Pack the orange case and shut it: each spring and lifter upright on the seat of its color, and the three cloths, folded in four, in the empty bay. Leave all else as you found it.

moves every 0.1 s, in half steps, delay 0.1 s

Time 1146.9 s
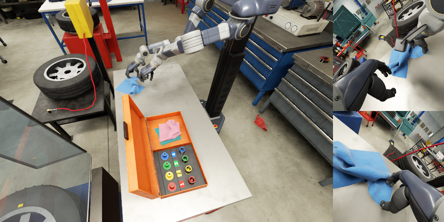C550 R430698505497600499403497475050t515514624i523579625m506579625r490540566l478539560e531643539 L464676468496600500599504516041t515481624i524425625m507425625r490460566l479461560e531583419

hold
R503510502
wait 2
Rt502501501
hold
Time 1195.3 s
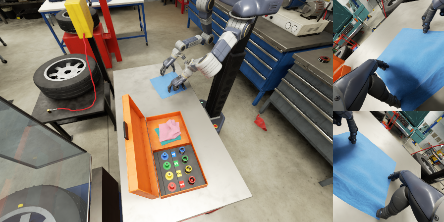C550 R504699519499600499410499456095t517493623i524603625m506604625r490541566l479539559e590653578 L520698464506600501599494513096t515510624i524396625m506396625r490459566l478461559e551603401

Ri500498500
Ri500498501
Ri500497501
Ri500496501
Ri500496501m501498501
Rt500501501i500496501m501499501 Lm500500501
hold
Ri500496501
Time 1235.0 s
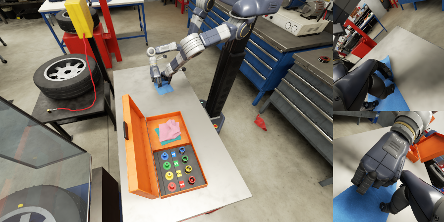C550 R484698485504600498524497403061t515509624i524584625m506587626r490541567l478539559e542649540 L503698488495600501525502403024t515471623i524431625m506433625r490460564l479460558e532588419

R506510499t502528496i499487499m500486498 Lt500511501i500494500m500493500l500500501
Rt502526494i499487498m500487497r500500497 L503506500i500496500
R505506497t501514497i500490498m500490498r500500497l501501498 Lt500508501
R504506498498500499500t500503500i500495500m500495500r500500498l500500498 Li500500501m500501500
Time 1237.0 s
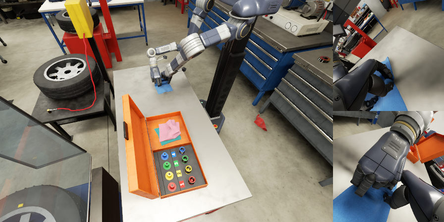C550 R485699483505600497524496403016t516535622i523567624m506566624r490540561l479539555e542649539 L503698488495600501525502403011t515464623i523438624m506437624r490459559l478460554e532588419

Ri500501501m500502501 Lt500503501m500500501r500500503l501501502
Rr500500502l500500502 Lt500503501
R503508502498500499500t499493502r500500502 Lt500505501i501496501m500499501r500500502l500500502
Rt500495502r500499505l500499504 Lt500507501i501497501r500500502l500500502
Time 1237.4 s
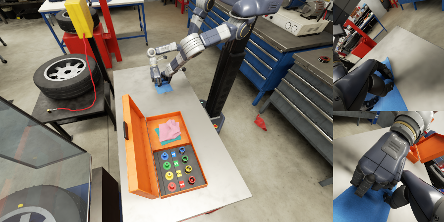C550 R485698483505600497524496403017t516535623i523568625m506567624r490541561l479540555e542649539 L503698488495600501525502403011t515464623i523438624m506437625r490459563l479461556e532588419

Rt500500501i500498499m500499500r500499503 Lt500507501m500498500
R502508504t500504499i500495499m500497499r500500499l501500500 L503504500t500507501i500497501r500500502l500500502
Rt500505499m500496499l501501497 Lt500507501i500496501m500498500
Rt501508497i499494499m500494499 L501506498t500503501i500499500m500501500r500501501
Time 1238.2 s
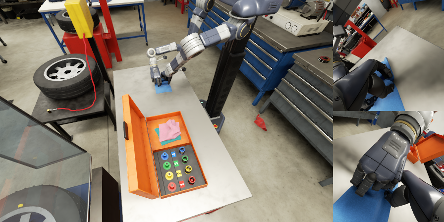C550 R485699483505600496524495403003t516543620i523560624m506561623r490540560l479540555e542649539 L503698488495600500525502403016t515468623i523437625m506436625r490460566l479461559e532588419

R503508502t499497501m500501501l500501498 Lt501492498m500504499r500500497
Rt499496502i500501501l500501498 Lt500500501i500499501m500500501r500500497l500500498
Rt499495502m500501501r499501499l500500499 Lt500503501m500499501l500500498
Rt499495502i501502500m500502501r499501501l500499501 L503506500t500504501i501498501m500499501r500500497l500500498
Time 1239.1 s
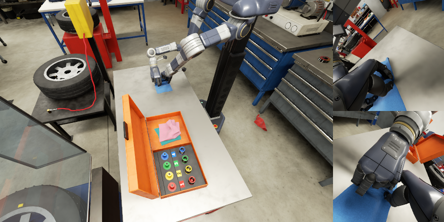C550 R485699483505600496524494403006t516540622i523560625m506562624r490541560l478540554e542649539 L503699488495600501525502403006t516462622i523442624m506440624r490460559l479460554e532588419

Rt500506498i499496498m500497499r499500500l500500501 L502508501t501489497i499503499m500506498r500499500l501500500
R503508502t500508498i499495499m500496499r500500497l501500497 L502506501t501491497m500505498r500500497
Rt501512496i499494498m500494498 Lt501490497i500504499m500506498r500500497
Rt502517493i499491497m500492497r500500497l501501498 L501506498t501492497r500500497l500500498
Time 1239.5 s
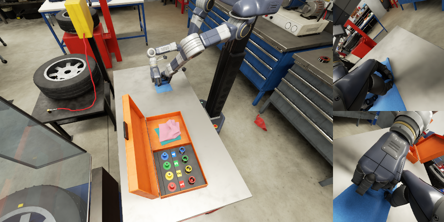C550 R485699483505600496524495403004t516541622i523559624m506561623r490541563l479540557e542649539 L503699488495600501525502403001t515459622i523443624m506442624r490460562l479460556e532588419

R503508502t502517493i499491497r500500497l500501498 Lt502487495i499505499m499507498l500500498
Rm499492497l500500498 Lt502483492i499508497m499509496r500500497l500500498
R503510502i498491497r500501497l500500498 Lt502481492i498508497m499509496r500499497l500499498
Rt502517493m499491497l500501498 L501508498i499509497m500509496l500499498
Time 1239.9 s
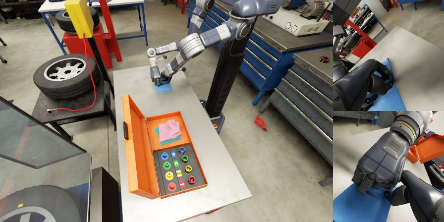C550 R485699483505600496524495403001t516543622i523558624m506560623r490540560l479540554e542649539 L503699488495600501525502403001t515459623i523444624m506443624r490460559l479460554e532588419

Rt502517492r500501498l500501498 Ll500499498
Ri499490497r500501498 Lt502480491r499499499
R503508502l500501499 Lt502480491m499510496l500499499
Lr500499499
Rt502518492m500491496r499501499 L503506500r500498499
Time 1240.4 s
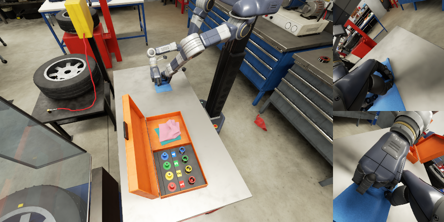C550 R485699483505600496524495403001t516543622i523557624m506559624r490542556l478542551e542649539 L503699488495600501525502403000t516459623i524444624m507444624r490458556l478459551e532588419

R503510502 Lt502479491
hold
Ri498490496 Li498509496m499510495
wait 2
R503500502503500500500 L501498498
R504490501506500499500 L501488498
R503478500506498499500 L502476501
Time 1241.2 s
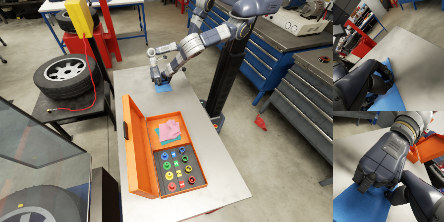C550 R485698483505600497524496403000t516543622i523557624m506559624r490543556l478542551e542649539 L503698488495600500525502403000t516459623i524444624m506444624r490457556l478458551e532588419

R503466500504498501500 L502466501
R504460501 L502462501
R504462501 L503460502
R502462501 L502462501
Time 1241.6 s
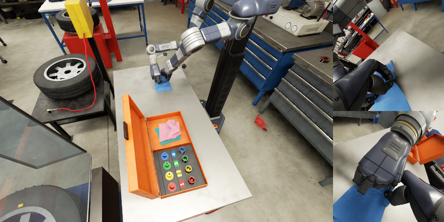C550 R485691483505600500525498403000t516543622i523557624m506558623r490543556l478542551e541649539 L503691488495600500525502403000t516459623i524444624m506444624r490457556l478458551e531581419

R502464501 L500464500
R502468501 L502468501
R502472501 L502474501
R502478501 L502480501
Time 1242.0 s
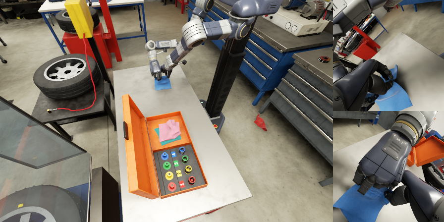C550 R485684483505600500525498403000t516543622i523557624m506558623r490543556l478542551e541648538 L503684488495600500525502403000t516459623i524444624m506444624r490457556l478458551e532574419

R502486501 L502484501
R502492501
hold
hold
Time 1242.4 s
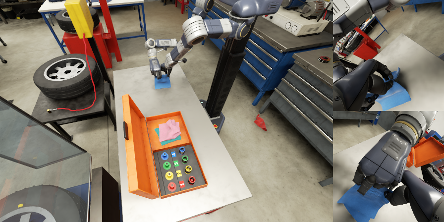C550 R485681483505600500525498403000t516543622i523557624m506558623r490543556l478542551e540648538 L503681488495600500525502403000t516459623i524444624m506444624r490457556l478458551e532570419

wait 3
Le503508492
Le507520485
Le508520483
Le509520482
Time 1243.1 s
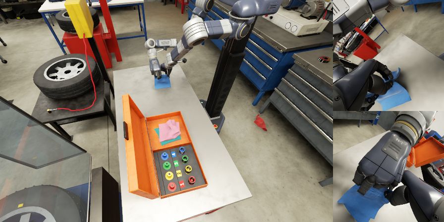C550 R485681483505600500525498403000t516543622i523557624m506558623r490543556l478542551e540648538 L503681488495600500525502403000t516459623i524444624m506444624r490457556l478458551e533572417

Le512522479
L502498501e511524483
Le512524481
Le514530478
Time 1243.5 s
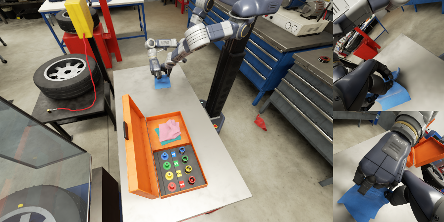C550 R485681483505600500525498403000t516543622i523557624m506558623r490543556l478542551e540648538 L503681488495600501525502403000t516459623i524444624m506444624r490457556l478458551e535576413

Le516534477
Le520542478
R502498501 Le523540474
R502486501 L503488500e520532480
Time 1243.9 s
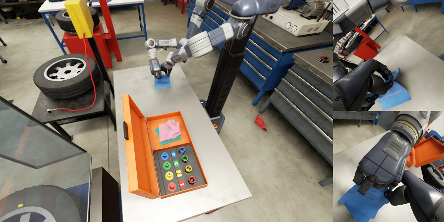C550 R485681483505600500525498403000t516543622i523557624m506558623r490543556l478542551e540648538 L503681488495600501525502403000t516459623i524444624m506444624r490457556l478458551e539583409

R502470501 L502472501e514504485
R502456501 L503456502
R502444501 L503444502
R502436501 L502436501
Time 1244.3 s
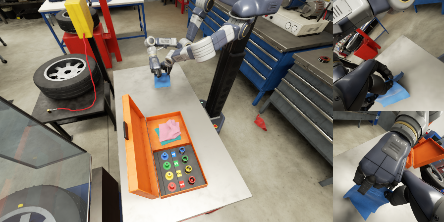C550 R485676483505600500525498403000t516543622i523557624m506558623r490543556l478542551e539647537 L503676488495600500525502403000t516459623i524444624m506444624r490457556l478458551e542583405

R502438501 L503438502
R502444501 L502444501
R502450501502502501500 L502452501
R502462501 L502462501
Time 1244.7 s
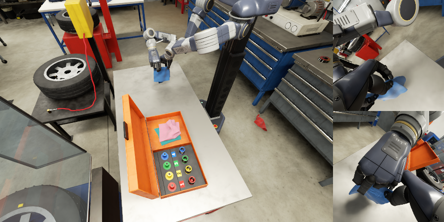C550 R485663483505600499525498403000t516543622i523557624m506558623r490543556l478542551e535644535 L503663488495600500525502403000t516459623i524444624m506444624r490457556l478458551e544574404

R502472501500500500500 L503474502
R503484502 L503484502
hold
hold
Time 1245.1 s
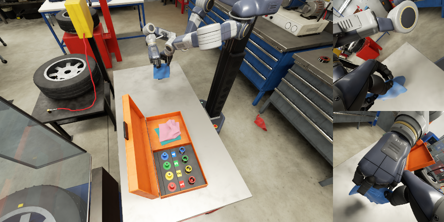C550 R485656483505600500524499403000t516543622i523557624m506558623r490543556l478542551e533643533 L503656488495600500525502403000t516459623i524444624m506444624r490457556l478458551e545570403

hold
hold
hold
L500500503
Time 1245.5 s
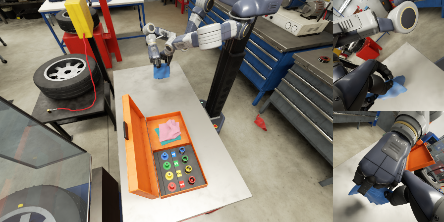C550 R485656483505600500524499403000t516543622i523557624m506558623r490543556l478542551e533643533 L503656488495600501525502403000t516459623i524444624m506444624r490457556l478458551e545570403

hold
hold
hold
hold
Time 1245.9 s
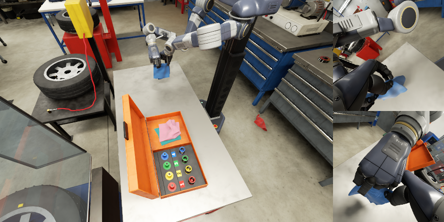C550 R485657483505600500524499403000t516543622i523557624m506558623r490543556l478542551e533643533 L503656488495600500525502403000t516459623i524444624m506444624r490457556l478458551e545570403

hold
hold
hold
hold
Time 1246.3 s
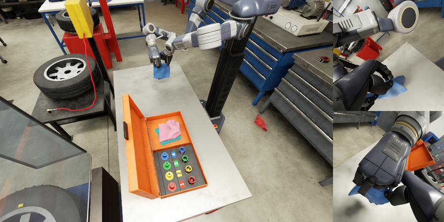C550 R485657483505600500524499403000t516543622i523557624m506558623r490543556l478542551e533643533 L503657488495600501525502403000t516459623i524444624m506444624r490457556l478458551e545570403

hold
hold
hold
hold
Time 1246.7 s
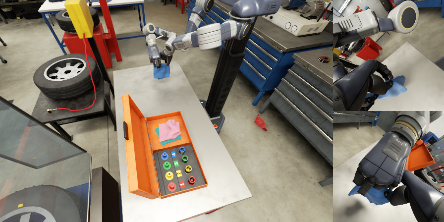C550 R485657483505600500524499403000t516543622i523557624m506558623r490543556l478542551e533643533 L503657488495600501525502403000t516459623i524444624m506444624r490457556l478458551e545570403

B501504500
B502512500
B503522500
B504530500
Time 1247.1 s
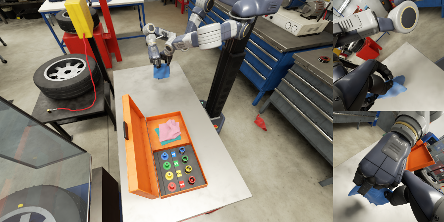C550 R485656482505600499524498403000t516543622i523557624m506558623r490543556l478542551e534643531 L503656487495600500525501403000t516459623i524444624m506444624r490457556l478458551e545570401

B505538500
B506546500
B507552499
B508556499
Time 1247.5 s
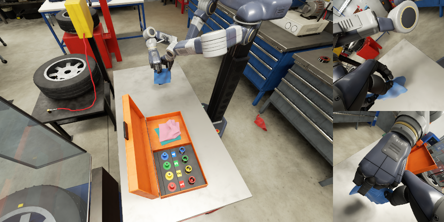C550 R487657465505600500524499403000t516543622i523557624m506558623r490543556l478542551e536643515 L505657470495600500525501403000t516459623i524444624m506444624r490457556l478458551e547570385

B509560500
B509563500
B509564500
B509563500
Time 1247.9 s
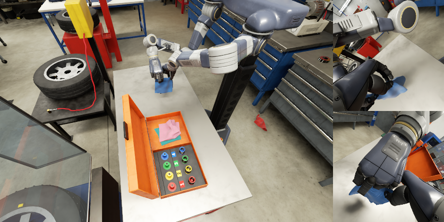C550 R490657439505600500524499403000t516543622i523557624m506558623r490543556l478542551e538643489 L507657444495600500525501403000t516459623i524444624m506444624r490457556l478458551e550570359

B508561500
B508558499
B507554499
B507549500
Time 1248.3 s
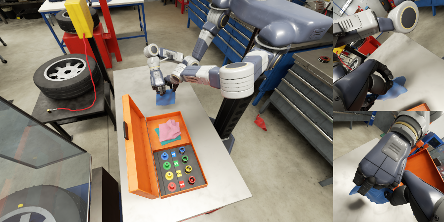C550 R493657411505600500524499403000t516543622i523557624m506558623r490543556l478542551e541643462 L511657416495600501524502403000t516459623i524444624m506444624r490457556l478458551e553570332

B506542500
B505535500
B503527500
B502518500
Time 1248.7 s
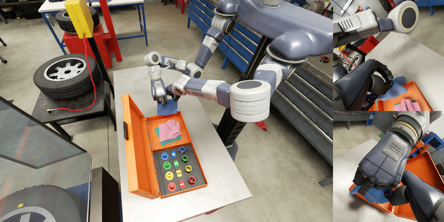C550 R495657392505600500524499403000t516543622i523557624m506558623r490543556l478542551e543643443 L512657397495600501524502403000t516459623i524444624m506444624r490457556l478458551e554570313

B501508500
hold
hold
hold
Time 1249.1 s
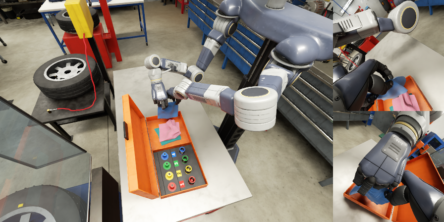C550 R495656388505600500524499403000t516543622i523557624m506558623r490543556l478542551e544643438 L513656393495600501524502403000t516459623i524444624m506444624r490457556l478458551e555570309

hold
hold
hold
hold
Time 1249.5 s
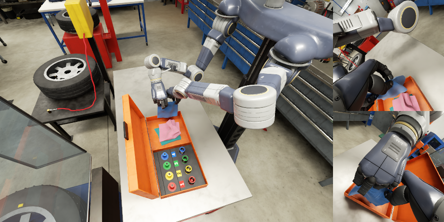C550 R495657388505600500524499403000t516543622i523557624m506558623r490543556l478542551e544643438 L513657393495600501524502403000t516459623i524444624m506444624r490457556l478458551e555570308

hold
hold
hold
hold
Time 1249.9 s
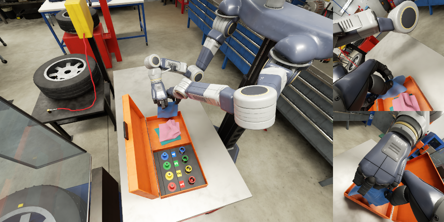C550 R495657388505600500524499403000t516543622i523557624m506558623r490543556l478542551e544643438 L513656393495600501524502403000t516459623i524444624m506444624r490457556l478458551e555570308

hold
hold
hold
R498504503 L498504503
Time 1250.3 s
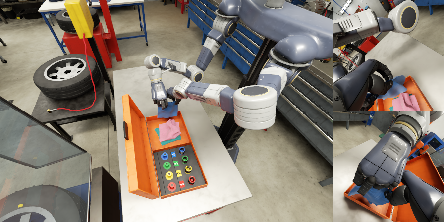C550 R495657388505600500524499403000t516543622i523557624m506558623r490543556l478542551e544643438 L513657393495600501524502403000t516459623i524444624m506444624r490457556l478458551e555570308

R492510504502500501500 L492510504
R485516503 L486516505
R482520504504498501500 L482520504
R483522502504498501500 L483524502502500501500
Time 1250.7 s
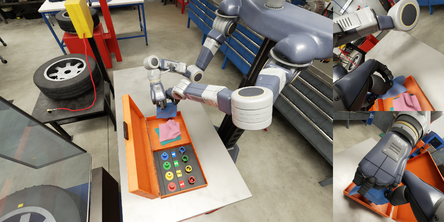C550 R493659388504600501524500403000t516543622i523557624m506558623r490543556l478542551e543642438 L511659393495600501524502403000t516459623i524444624m506444624r490457556l478458551e554572309

R488524499506500502500 L487526500504498501500
R495526493508500503500 L492526494506498502500
R500524487509500505500 L500524487508500503500
R505520481510500503500 L506520479512500504500
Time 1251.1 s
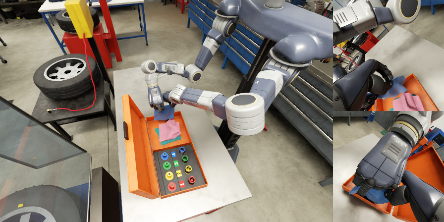C550 R490664388503600506525505403000t516543622i523557624m506558623r490543556l478542551e542642438 L508664393495600503525504403000t516459623i524444624m506444624r490457556l478458551e553579309

R507516475512500504500m500492497 L507516475513500503500
R507512475512500504500 L507512475510500503500
R506508479508500503500 L506508479508500503500
R505506487506500502500m499492496 L504506485506500502500
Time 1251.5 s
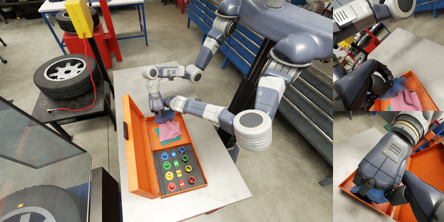C550 R491668383501599514525514404000t516543622i523557624m507558624r490543556l478542551e542640436 L508668388492599512525513404000t516459623i524444624m506444624r490457556l478458551e561590302

R505504491 L502504491504500501500
R501500496502500501500 L502502497
Ri498489496
L503498502500500500500
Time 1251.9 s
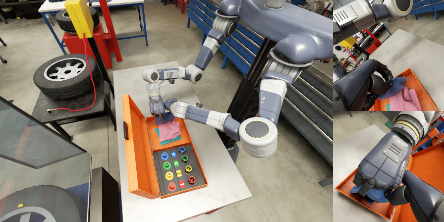C550 R491670381500598518524517405000t516543622i523557624m506558623r490543556l478542551e542640435 L509669385491598515525517405000t516459623i524444624m506444624r490457556l478458551e566594300

hold
hold
Rt502519491
hold
R502498504
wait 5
R502504497503500500500 L502504497503500500500
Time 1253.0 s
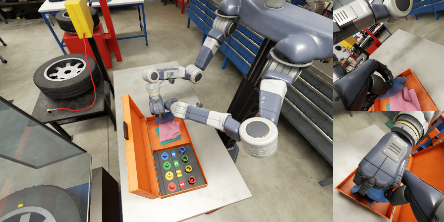C550 R491669381500598518524517405000t516542622i523557625m506558623r490543556l478542551e541640435 L509669385492598515525517405000t516459623i524444624m506444624r490457556l478458551e566594300

R505510491504500501500 L503508492506500502500
R505514484506500502500 L504512485508500503500
R506518482509500502500 L503514480509500502500
R505518481509500502500 L504516478509500502500
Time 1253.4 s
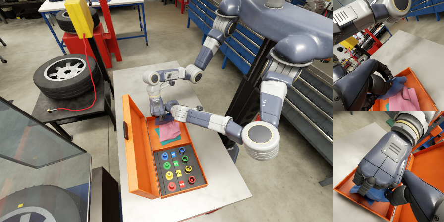C550 R491671379499598521524520405000t516542622i523557624m506558623r490543556l478542551e541639434 L509671384491598519524521405000t516459623i524444624m506444624r490457556l478458551e570599299

R505518481508500503500 L506516479508500503500
R506518479505500504500 L505516481506500502500
R508518481504500501500 L505516481504500501500
R505518481504500501500 L505516481504500501500
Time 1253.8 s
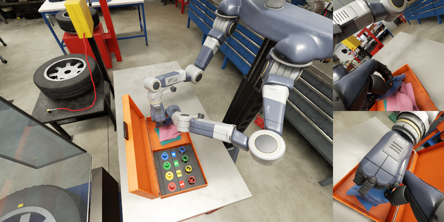C550 R492676374498596527524526407000t516542622i523557624m506558623r490543556l478542551e541637431 L510675379489596525524527407000t516459623i524444624m506444624r490457556l478458551e577607298

R505518481503500502500 L506516479504500501500
R506518479503500502500 L506514479504500501500
R506516479506500502500 L506514479506500502500
R505516481506500502500 L505516481506500502500
